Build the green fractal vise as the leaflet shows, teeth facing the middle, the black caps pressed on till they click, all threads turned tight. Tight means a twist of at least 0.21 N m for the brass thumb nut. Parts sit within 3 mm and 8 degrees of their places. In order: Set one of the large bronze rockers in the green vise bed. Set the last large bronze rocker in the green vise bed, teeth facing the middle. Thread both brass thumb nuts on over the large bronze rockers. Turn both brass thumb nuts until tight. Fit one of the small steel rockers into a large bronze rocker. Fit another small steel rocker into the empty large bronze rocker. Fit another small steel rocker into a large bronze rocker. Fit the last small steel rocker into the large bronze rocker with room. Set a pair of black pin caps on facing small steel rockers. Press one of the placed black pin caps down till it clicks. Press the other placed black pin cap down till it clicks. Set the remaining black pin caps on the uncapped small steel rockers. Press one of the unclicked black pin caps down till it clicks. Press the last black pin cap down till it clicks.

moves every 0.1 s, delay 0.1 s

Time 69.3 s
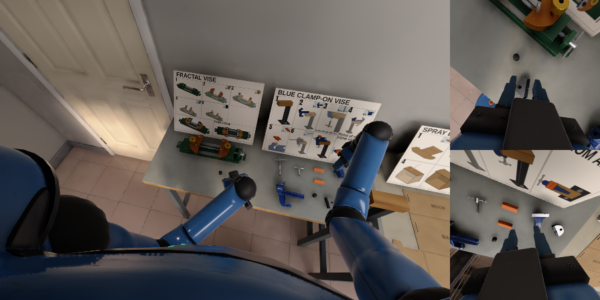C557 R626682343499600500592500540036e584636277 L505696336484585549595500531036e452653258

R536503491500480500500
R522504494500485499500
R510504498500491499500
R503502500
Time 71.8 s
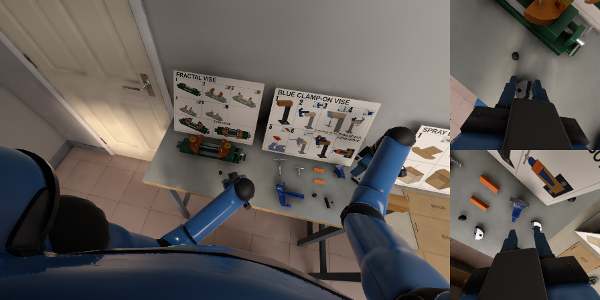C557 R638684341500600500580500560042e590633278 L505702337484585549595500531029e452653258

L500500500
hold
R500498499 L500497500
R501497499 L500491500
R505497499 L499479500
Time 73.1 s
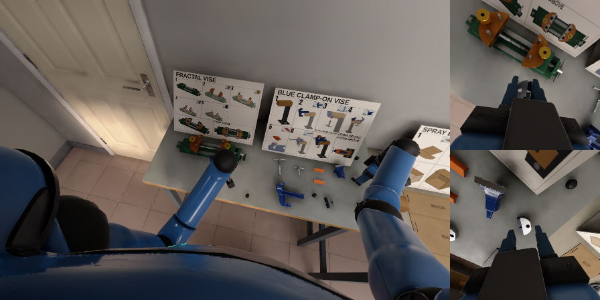C557 R650697338499600500580501560042e597627279 L491681358495586551600500509028e454653264

L465499554501513500500
L468499551501512500500
L471500546500512500500
L478502535500511501500
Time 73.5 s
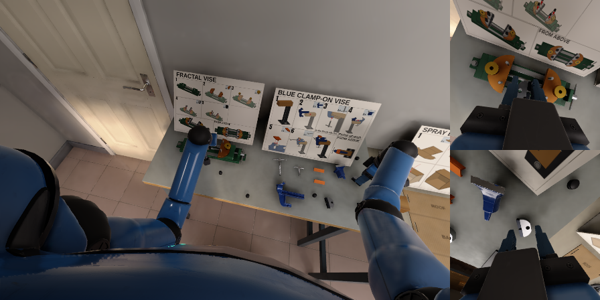C557 R650698338500600500580500560042e597628279 L476680382506585552599500490028e454650278

R500500500 L486504523501509501500
L493504511501505500500
L497503503500502500500
hold
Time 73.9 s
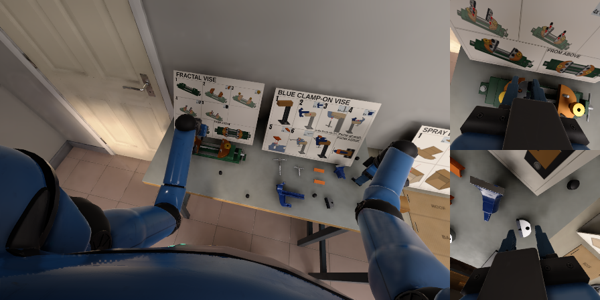C557 R650698338500600500580500560042e597627279 L470682390511585551598500479028e453649283

hold
hold
R500500500
hold
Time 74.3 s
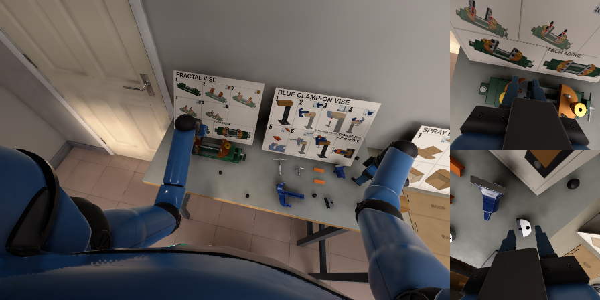C557 R650698338500600500580500560042e597627279 L470682391511585551598500478028e453649283

hold
hold
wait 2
R500501500
R500502500 L501500500500500499500
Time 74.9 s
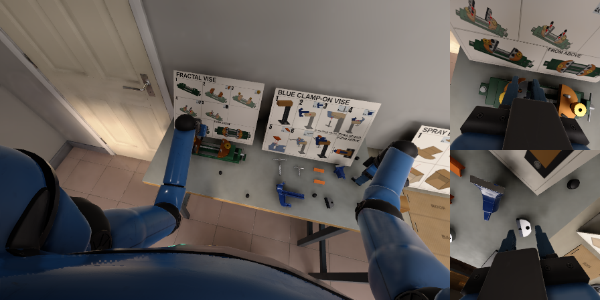C557 R650698338500600500580500560042e597627279 L471682391511585551598500478028e453649283

R500505499 L501502500
R500509499500501500500 L500504500
R500510499 L499507500
R500509500 L500509499
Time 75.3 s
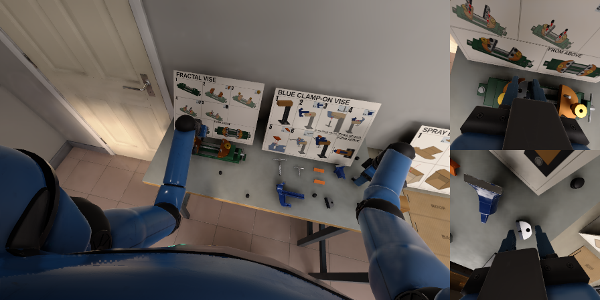C557 R650702338500600500580500559042e598627280 L471684391512585551598500478028e453649283

R499506500 L500509499
R500503500 L500508499
L500505499
R500500499 L500502499
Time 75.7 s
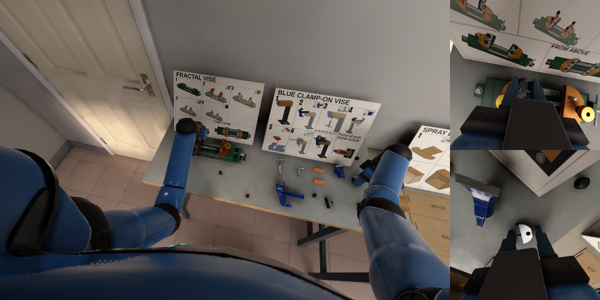C557 R650704338500600500580500559042e598626280 L471688391512585551598500478028e453649282

hold
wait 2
R500500500500500500460 L500501499500500500510
R500500500500500500460 L500500499500500500505
R500499500500500500460
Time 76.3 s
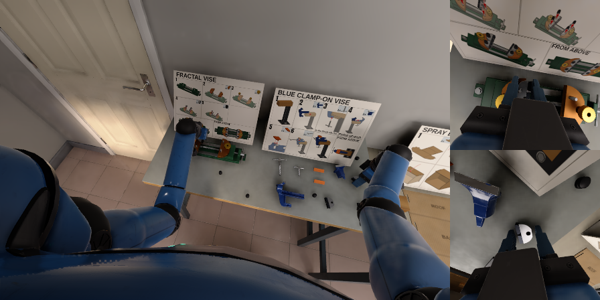C557 R650704338500600500580500559041e598626280 L471688391512585551598500478028e453649282

hold
R500499500500500500471
hold
R500498500 L500498500
R500494499 L500495500
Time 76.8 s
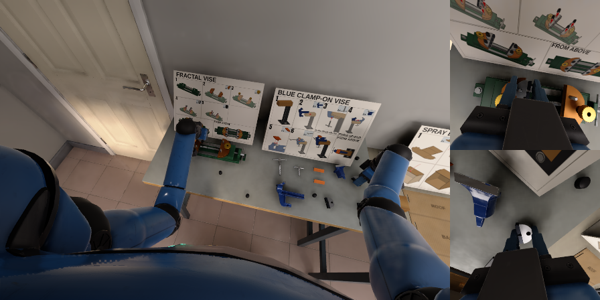C557 R650704338500600500580501559029e598626280 L471688391512585551598500478033e453649282

R499485499 L500487500
R499472500 L500475500
R495462501500501500500 L499469500
R488457502500503500500 L498469500501500500500
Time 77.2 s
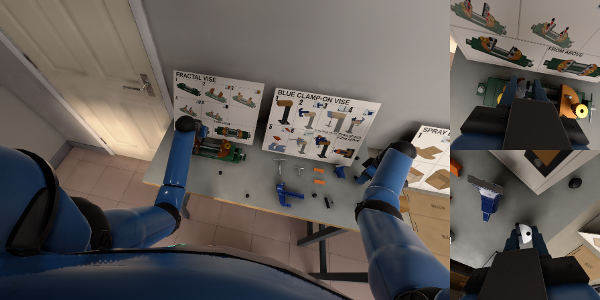C557 R649694338500600500581500559029e596629278 L471680391512585551598500478033e453649284

R476462504500506500500 L492477500502500502500
R462473507500508500500 L481488499503499504500
R449486510500509500500 L468496498505498505500
R441494511500509501500 L455498498506498506500
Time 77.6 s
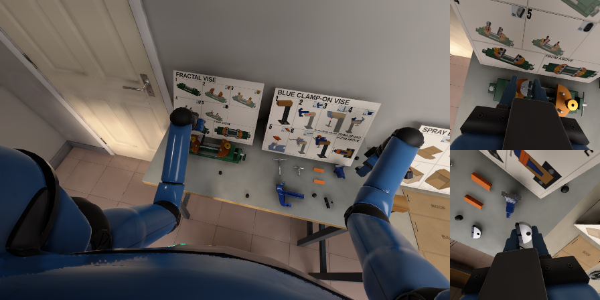C557 R636680340501600500586499551029e586635277 L465672390508584554598504479033e451649282

R437498511499509501500 L447500497507498507500
R436500512499509500500 L446500496507497507500
R437500512500509500500 L454501496506497506500
R437500512500509501500 L466503498506498505500
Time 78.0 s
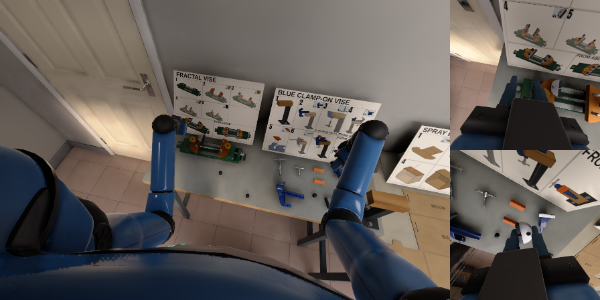C557 R609680345501600500592499539029e574640275 L443672389497578563597516484033e448651276

R437500513500509501500 L480505499504499504500
R437500513500509501500 L491504499502499503500
R437500512500509501500
R437500512500509500500 L500501500
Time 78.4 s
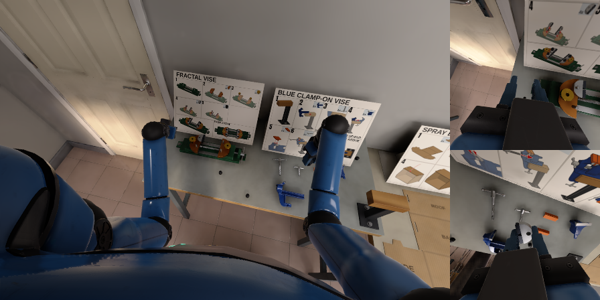C557 R581680351500600500597500525029e563642276 L435674388493574566597522486033e447652273

R437500512500509500500
R437500512501509501500
R437500512501509501500
R437499513500509501500
